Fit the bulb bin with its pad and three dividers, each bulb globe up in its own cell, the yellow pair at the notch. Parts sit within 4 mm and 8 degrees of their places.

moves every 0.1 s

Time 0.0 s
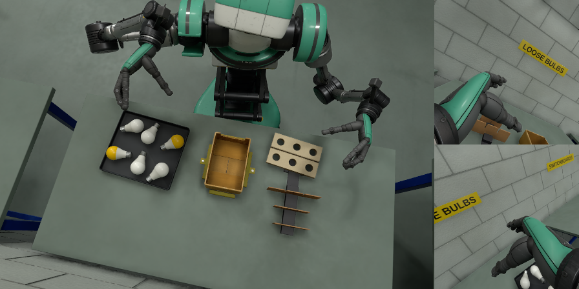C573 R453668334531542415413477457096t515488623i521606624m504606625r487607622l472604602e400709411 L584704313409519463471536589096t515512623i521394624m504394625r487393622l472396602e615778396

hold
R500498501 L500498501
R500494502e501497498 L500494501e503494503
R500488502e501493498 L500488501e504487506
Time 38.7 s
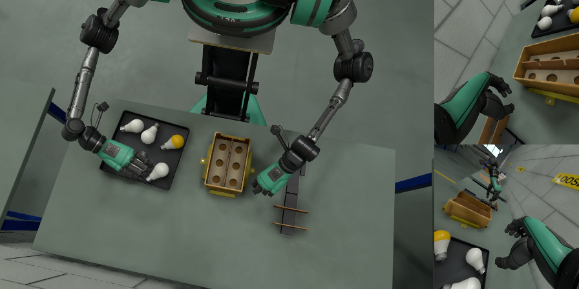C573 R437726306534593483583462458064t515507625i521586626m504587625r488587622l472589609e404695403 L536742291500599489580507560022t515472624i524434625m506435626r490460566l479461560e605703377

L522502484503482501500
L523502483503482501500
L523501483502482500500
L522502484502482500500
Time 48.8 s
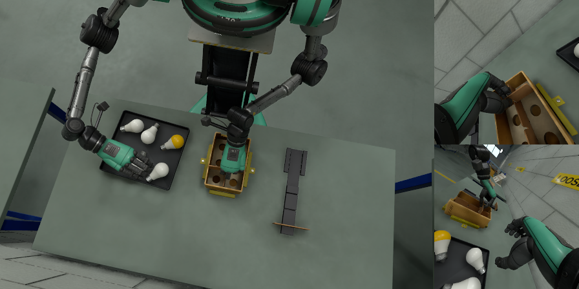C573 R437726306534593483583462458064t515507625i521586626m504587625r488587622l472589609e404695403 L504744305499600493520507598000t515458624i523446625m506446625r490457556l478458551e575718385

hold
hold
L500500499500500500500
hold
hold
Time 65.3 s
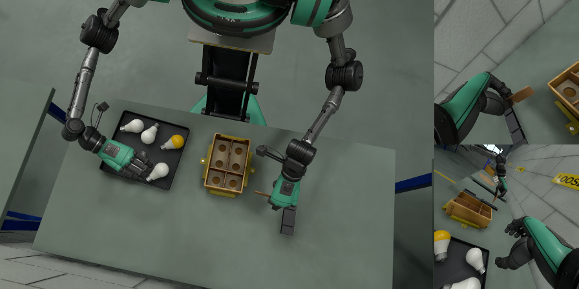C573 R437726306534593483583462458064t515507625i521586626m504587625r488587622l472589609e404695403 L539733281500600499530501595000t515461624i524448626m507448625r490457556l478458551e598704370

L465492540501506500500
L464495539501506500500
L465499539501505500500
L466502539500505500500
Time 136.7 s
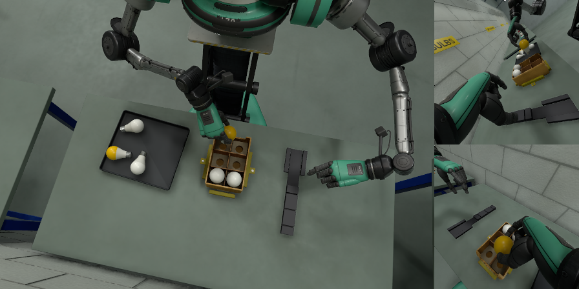C573 R508719329545589504512498401028t515517624i515575625m506545563r490543556l478542551e419706401 L577725297462593497593538503043t515493624i515414626m507456574r490460566l479461559e624682377

R523501497503503485500t502512498
R518501498503502488500
R512501498502502492500
R506501499
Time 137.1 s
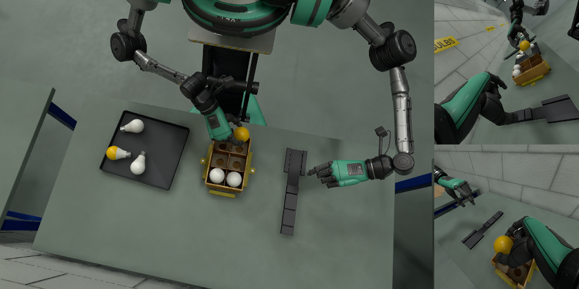C573 R516719328560580505509500400028t516518624i515575625m506545563r490543556l478542551e423709403 L577725297462593497593538503043t515493624i515414626m507456574r490460566l479461559e624682377

R502500500
hold
hold
hold
R500508500499500499500
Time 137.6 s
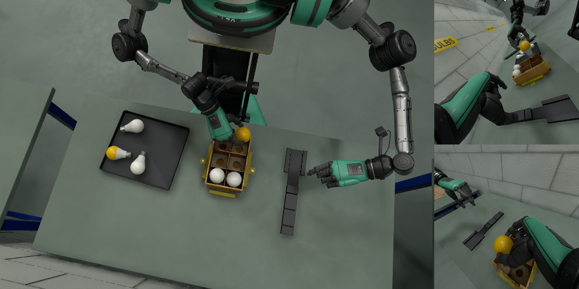C573 R517719328561579505508500400028t516518624i515575625m506545563r490543556l478542551e424710403 L577725297462593497593538503043t515493624i515414626m507456574r490460566l479461559e624682377

R500517501
R500523501499500500500
R500524501
R500524500499500500500
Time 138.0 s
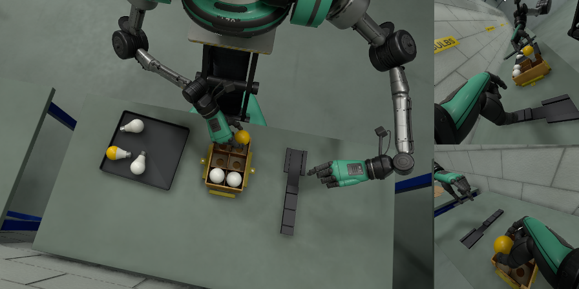C573 R517728328561579504508498400028t516518624i515575625m506545563r490543556l478542551e424711407 L577725297462593497593538503043t515493624i515414626m507456574r490460566l479461559e624682377

R500524500e498501505
R500523500
R499522500
R499520500
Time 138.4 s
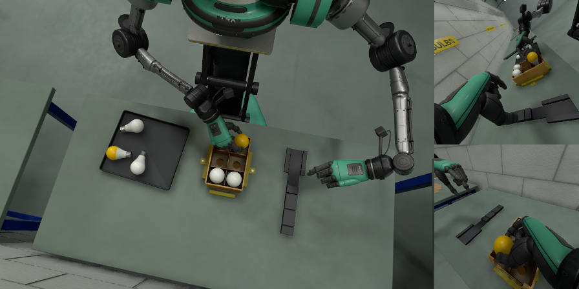C573 R517738328562579503508498400028t516518624i515575625m506545563r490543556l478542551e423711409 L577725297462593497593538503043t515493624i515414626m507456574r490460566l479461559e624682377

R500517501
R500509501
R500502500
hold
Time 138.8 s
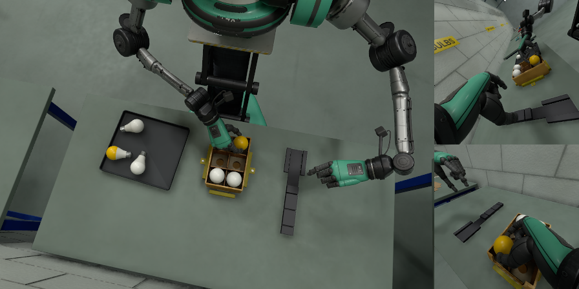C573 R517742328562579503508498400028t516518624i515575625m506545563r490543556l478542551e424712411 L577725297462593497593538503043t515493624i515414626m507456574r490460566l479461559e624682377

hold
R500501500
R500503500
R500505500
R500505500500500501500
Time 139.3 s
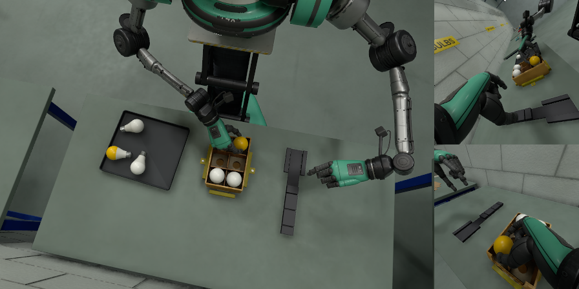C573 R517744328562579503508498400028t516518624i515575625m506545563r490543556l478542551e424712411 L577725297462593497593538503043t515493624i515414626m507456574r490460566l479461559e624682377

R500505500
R500505500
R500505500
R500505500
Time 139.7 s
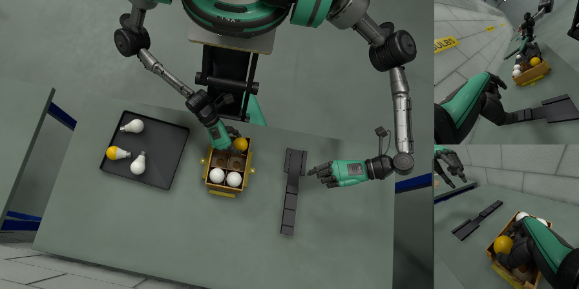C573 R517746328561579503508498400028t516518624i515575625m506545563r490543556l478542551e425712411 L577725297462593497593538503043t515493624i515414626m507456574r490460566l479461559e624682377

R500504500
hold
Rt500506499i500494499
Rt500501500i500499500
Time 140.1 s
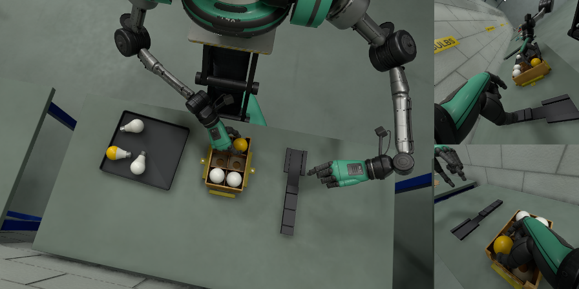C573 R517747328561579503508498400028t516517624i515575625m506545563r490543556l478542551e425712411 L577725297462593497593538503043t515493624i515414626m507456574r490460566l479461559e624682377

Rt500499500i500501500
Rt500499500i500502500
R500500500t500498500i500502500
Rt500497500i500502500
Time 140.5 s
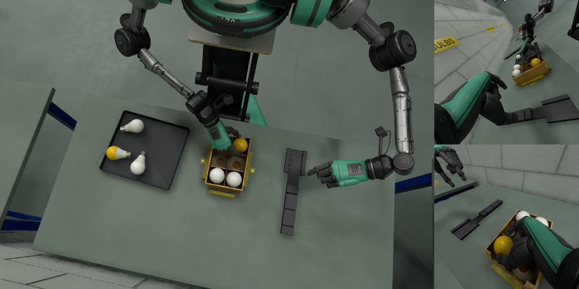C573 R517747328561579503508498400031t516516624i515577625m506545563r490543556l478542551e425712411 L577725297462593497593538503043t515493624i515414626m507456574r490460566l479461559e624682377

Rt500498500i500502500m500499502r500499502l500499501
Ri500502500m500498506r500498504l500498504
Rt499500500m500498507r500497505l501497504
Rm500499507r500499506l501499505
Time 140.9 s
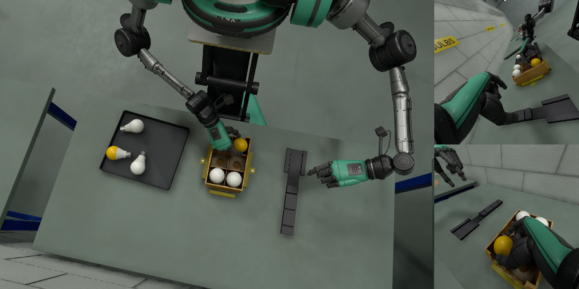C573 R517747328561579503508498400033t516514624i515579625m506543568r490541559l478540554e425712411 L577725297462593497593538503043t515493624i515414626m507456574r490460566l479461559e624682377

Rm500500506
Rr500501503l501500503
Rr500500502l500500502
Rr500500502l500500502
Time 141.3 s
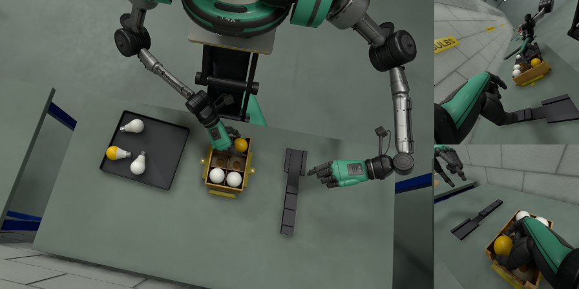C573 R517747328561579503508498400033t515514624i515579625m506543574r490541564l479539558e425712411 L577725297462593497593538503043t515493624i515414626m507456574r490460566l479461559e624682377

hold
Rr500499501
Rr500499501
hold
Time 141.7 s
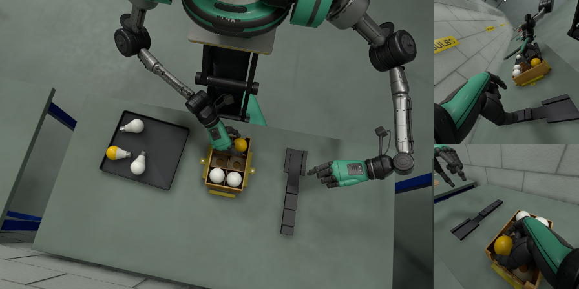C573 R517747328561579503508498400033t515514624i515579625m506543574r490540566l478539559e425712411 L577725297462593497593538503043t515493624i515414626m507456574r490460566l479461559e624682377

hold
hold
hold
hold
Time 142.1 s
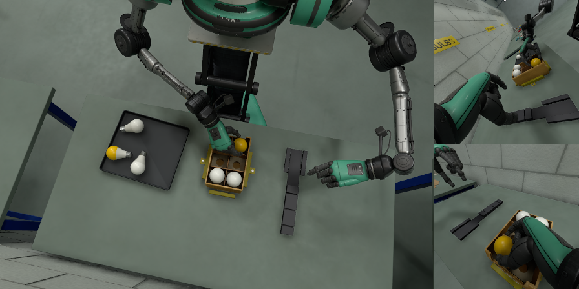C573 R517747328561579503508498400033t515514624i515579625m506543574r490540566l478539559e425712411 L577725297462593497593538503043t515493624i515414626m507456574r490460566l479461559e624682377

hold
R500490500
R499480500t500497500i500503500
R492476497500497501500t500494500i500507500
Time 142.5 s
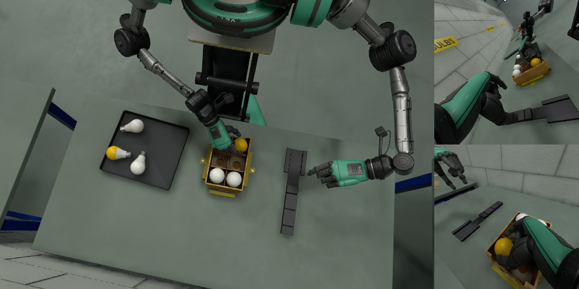C573 R517743328561579503508498400034t515513624i515580625m506543574r490540566l478539559e424712411 L577725297462593497593538503043t515493624i515414626m507456574r490460566l479461559e624682377

R482480494500493503500
R470489490500488505500
R462499488500485506500
R457503486500484507500
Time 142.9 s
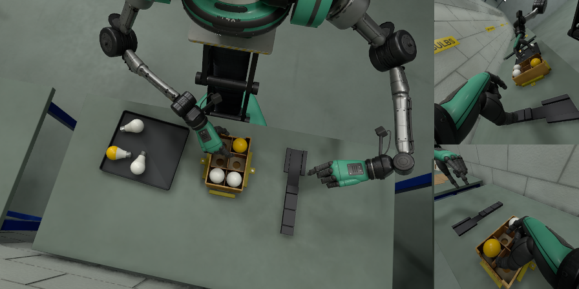C573 R506739325554583512523499403042t515508624i515586625m506543574r490540566l478539559e414704404 L577725297462593497593538503043t515493624i515414626m507456574r490460566l479461559e624682377

R457504486499483507500
R458504486499483507500
R459504487500483507500
R458504487500483507500
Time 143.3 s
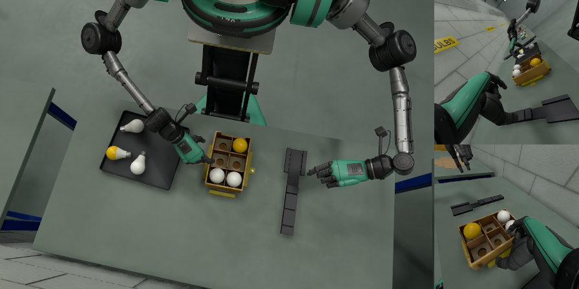C573 R487741320541588523546502411042t515508624i515586625m506543574r490540566l478539559e406694398 L577725297462593497593538503043t515493624i515414626m507456574r490460566l479461559e624682377

R459504487499483507500
R458504487499483507500
R459504488500483507500
R459505488500483507500
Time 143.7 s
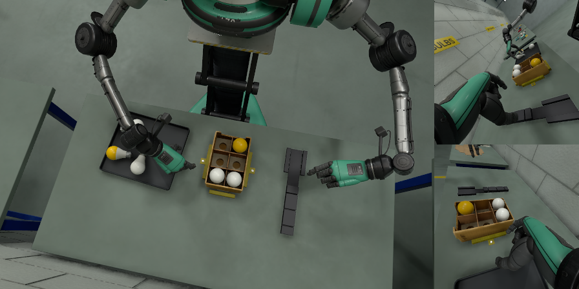C573 R471743315527592530564506423042t515508624i515586625m506543574r490540566l478539559e405690393 L577725297462593497593538503043t515493624i515414626m507456574r490460566l479461559e624682377

R459505488499483507500
R459505487499483507500
R459505488499484508500
R459505488499483508500
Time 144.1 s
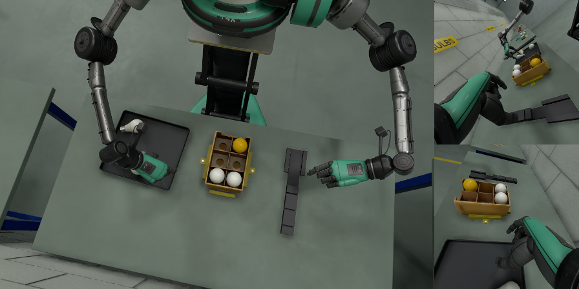C573 R450746310508594534581513443042t515508624i515586625m506543574r490540566l478539559e407686386 L577725297462593497593538503043t515493624i515414626m507456574r490460566l479461559e624682377

R459505488499483507500
R460504488499484507500
R462505489499484507500
R469504491499487506500
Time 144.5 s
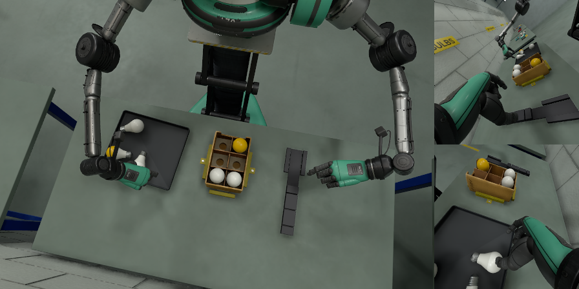C573 R433748305491594533591521463042t515508624i515586625m506543574r490540566l478539559e412682377 L577725297462593497593538503043t515493624i515414626m507456574r490460566l479461559e624682377

R478502494500491505500
R488501497500495503500
hold
hold
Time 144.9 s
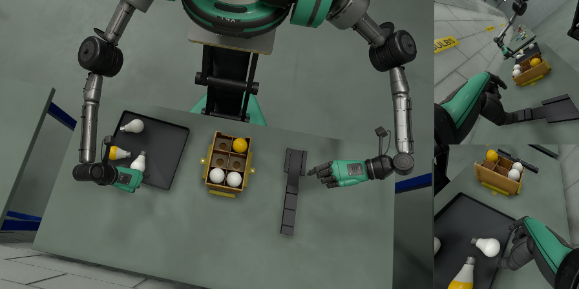C573 R426748303484594531593525472042t515508624i515586625m506543574r490540566l478539559e414680373 L577725297462593497593538503043t515493624i515414626m507456574r490460566l479461559e624682377

hold
hold
R498508503
R497516505t500503500i500497500
R496518506t500505500
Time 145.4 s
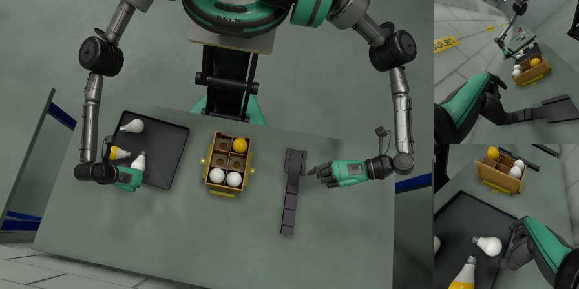C573 R426752305484594532592525471041t515508624i515586625m506543574r490540566l478539559e415681373 L577725297462593497593538503043t515493624i515414626m507456574r490460566l479461559e624682377

R497516505499500500500t500509500i500492500m500500498r500500498l501500499
R498515505t500501500i500499500m500500501r500501500l501500500
R498514505i499500500m500500501r500500501
R498512504i500502500r500500501
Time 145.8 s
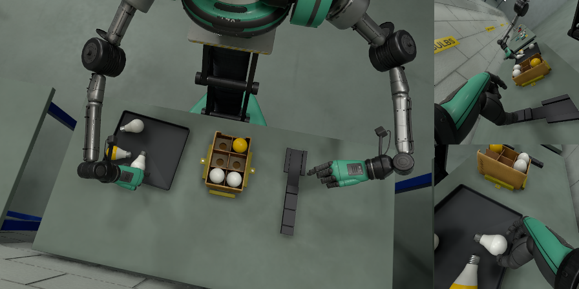C573 R425758307484594531592525471034t515514624i515581625m506543574r490540565l479539559e415683374 L577725297462593497593538503043t515493624i515414626m507456574r490460566l479461559e624682377

R498511504
hold
R499502501
hold
Rt500506500i500495500
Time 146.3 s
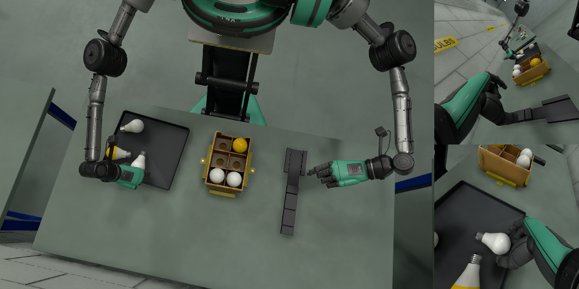C573 R424761308484594531592525471036t515512624i515582625m506543574r490540566l479539559e416684375 L577725297462593497593538503043t515493624i515414626m507456574r490460566l479461559e624682377

hold
Ri500495500
Rt500504500i500495500
Rt500502500i500497500
Rt501507499i501493499m500500498r500500498l500500499
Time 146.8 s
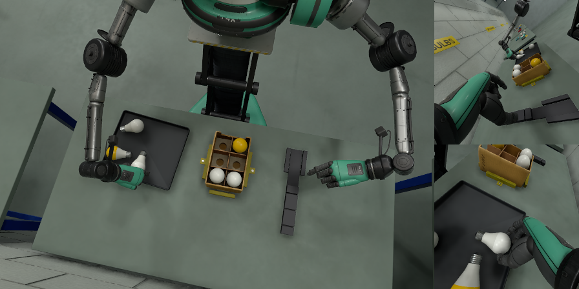C573 R424761308484594531592525471029t515516624i515577626m506543574r490540566l479539559e416684375 L577725297462593497593538503043t515493624i515414626m507456574r490460566l479461559e624682377

Rt501511498i501489498m500500497r500500497l500500497
Rt501511499m500500497r500500497
Rt501512498i501488498m500500497r500500497l501500497
Rm500500497r500500497
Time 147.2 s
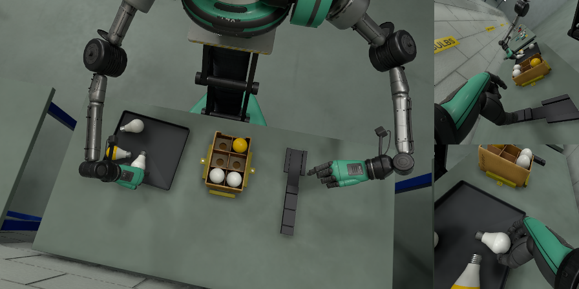C573 R424761308484594531592525471027t515517624i515576625m506543570r490540562l479539556e416684375 L577725297462593497593538503043t515493624i515414626m507456574r490460566l479461559e624682377

Rm500500497r500500497l501501498
Rm500500497r500500497l500500498
hold
R500495500m500500497r500501497l500500498
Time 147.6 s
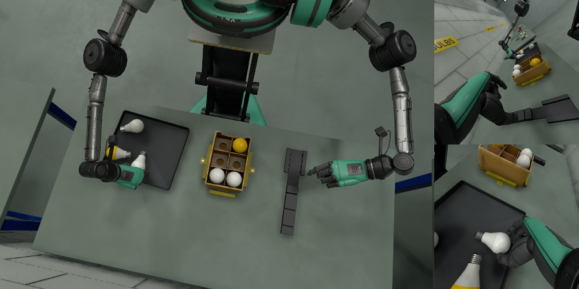C573 R424761308484594531592525471027t515517624i515576625m506543567r490540559l479540553e416684375 L577725297462593497593538503043t515493624i515414626m507456574r490460566l479461559e624682377

R501486500
R503478500499499500500m500500497e486492507
R506474501497499500500t500512499m500501498r500501499l500501499
R514473503493499500500
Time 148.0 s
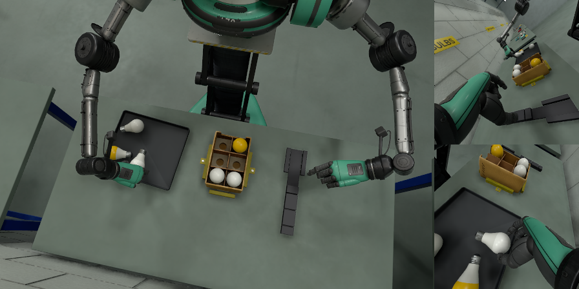C573 R426752308484595527593524471028t515517624i515576625m506544564r490541557l479540552e411682378 L577725297462593497593538503043t515493624i515414626m507456574r490460566l479461559e624682377

R526475505489498501500
R534476506486497501500t501512498m500501499r499501499l500501499
R539476506484496501500
R540477506483496500500
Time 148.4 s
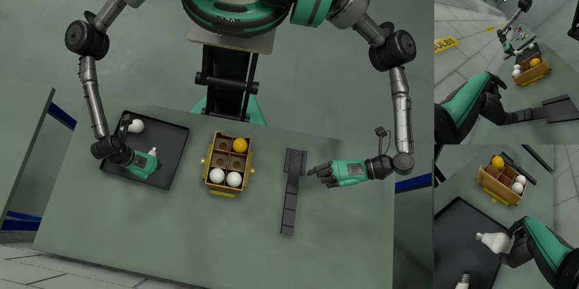C573 R440742309481598506594520471028t515518624i515576625m506545563r490542556l478542551e402682388 L577725297462593497593538503043t515493624i515414626m507456574r490460566l479461559e624682377

R541477506482497500500
R541478507482497501500
R540478506483496501500
R540479506483496500500
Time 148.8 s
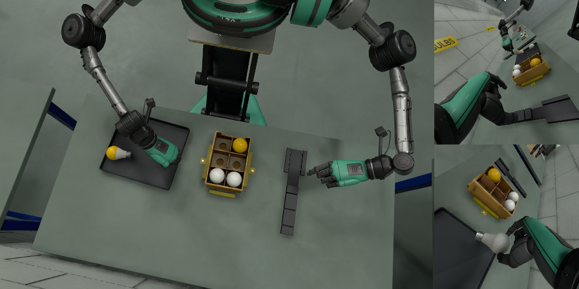C573 R457733310479596480595514471028t515518624i515576625m506545563r490542556l478542551e399682394 L577725297462593497593538503043t515493624i515414626m507456574r490460566l479461559e624682377

R540480506483496500500
R541481506483496501500
R541483506482496501500
R541486506482497501500
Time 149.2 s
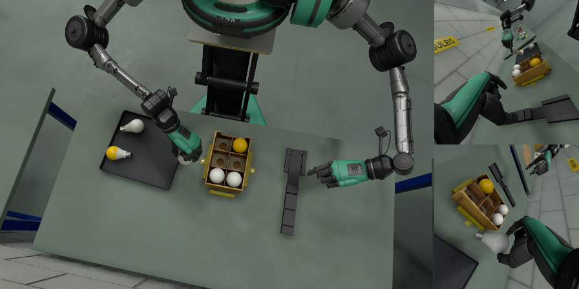C573 R475725312480587455596508473028t515518624i515576625m506545563r490542556l478542551e400685395 L577725297462593497593538503043t515493624i515414626m507456574r490460566l479461559e624682377

R541488506483497501500
R542490506483496501500
R543492505482496501500
R543495505482496501500
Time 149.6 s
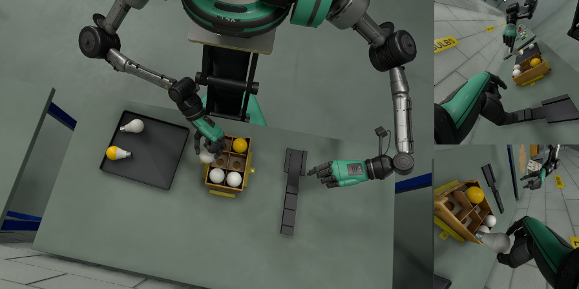C573 R493720313481572434597504477028t515518624i515576625m506545563r490542556l478542551e407692394 L577725297462593497593538503043t515493624i515414626m507456574r490460566l479461559e624682377

R543496506482497501500
R542499506483497501500
R540501505484497501500e527520500
R534502504486497501500
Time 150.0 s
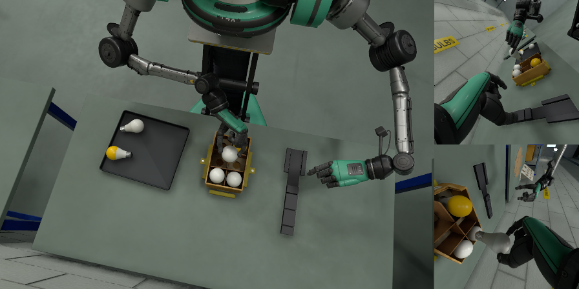C573 R510719314483554418598500481028t515518624i515576625m506545563r490542556l478542551e418702393 L577725297462593497593538503043t515493624i515414626m507456574r490460566l479461559e624682377

R525502503489498501500
R515501502493498501500
R506500501497499500500
hold
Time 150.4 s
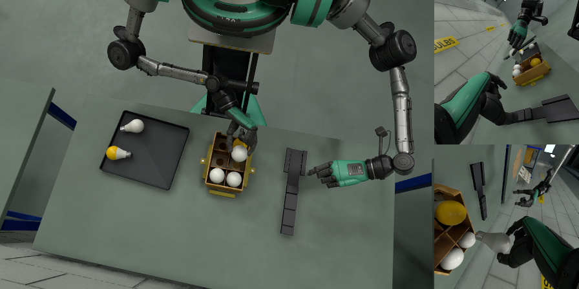C573 R516720315485547413598500482028t515518624i515576625m506545563r490542556l478542551e423706394 L578725297462593497593538503043t515493624i515414626m507456574r490460566l479461559e624682377

hold
hold
hold
R500508500
R499517500
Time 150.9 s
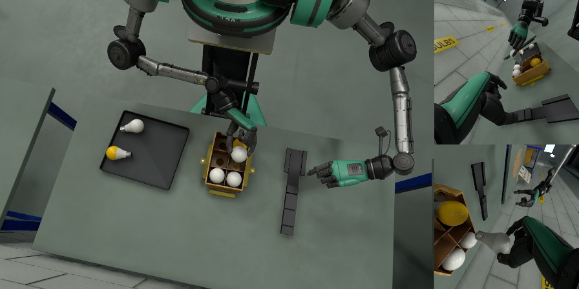C573 R516722315485547413598499482028t515518624i515576625m506545563r490542556l478542551e423706394 L577725297462593497593538503043t515493624i515414626m507456574r490460566l479461559e624682377

R499523501
R499525501501500500500
R500524500
R501524500
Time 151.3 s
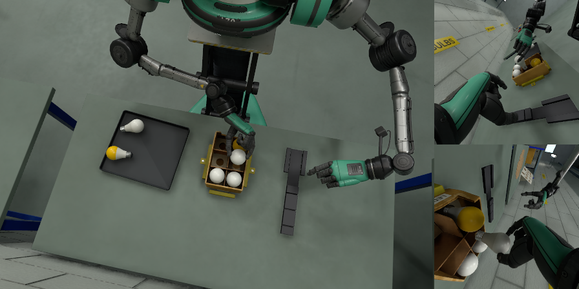C573 R516731315485548414598500482028t515518624i515576625m506545563r490542556l478542551e424708398 L577725297462593497593538503043t515493624i515414626m507456574r490460566l479461559e624682377

R500523500
R500523500
R500520500
R500517501
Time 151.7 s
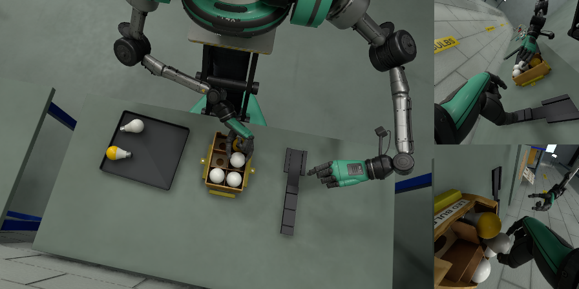C573 R516741315484548414598500482028t515518624i515576625m506545563r490542556l478542551e426710401 L577725297462593497593538503043t515493624i515414626m507456574r490460566l479461559e624682377

R500509500
hold
R500500500
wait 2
R500502501
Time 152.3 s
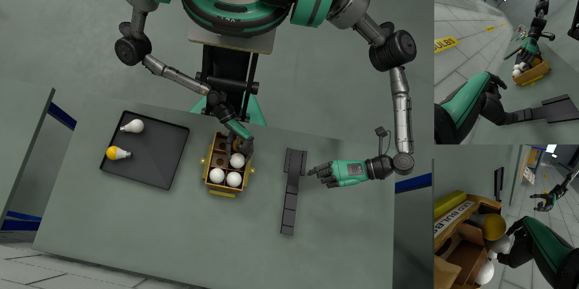C573 R516743315485548414598500482028t515518624i515576625m506545563r490542556l478542551e427711402 L577725297462593497593538503043t515493624i515414626m507456574r490460566l479461559e624682377

R500504501500500499500
R500505500
R499505500
R500505500
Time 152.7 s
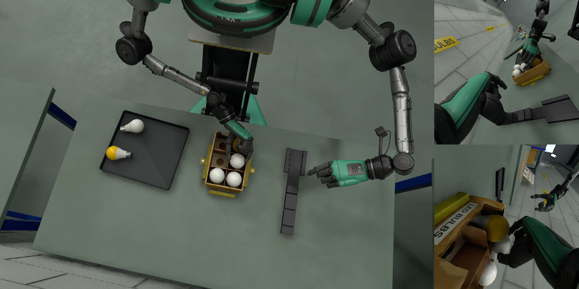C573 R516745315485548414598499482028t515518624i515576625m506545563r490542556l478542551e427711403 L577725297462593497593538503043t515493624i515414626m507456574r490460566l479461559e624682377

R500505500
R500505500
R500505500
R500503500
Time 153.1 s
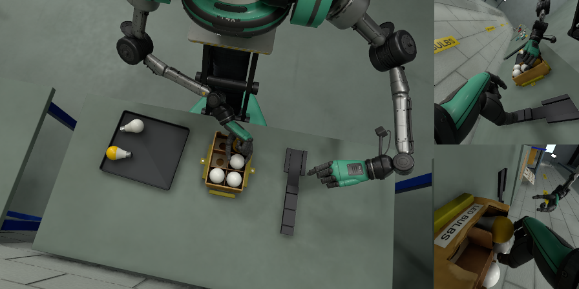C573 R516747315485548414598499482028t515518624i515576625m506545563r490542556l478542551e428712404 L577725297462593497593538503043t515493624i515414626m507456574r490460566l479461559e624682377

Rt500509498i501491499r500501500
Rt500503500i500497500
Rt500499500i500501500r500499500
Rt500499500i500501500r500499500
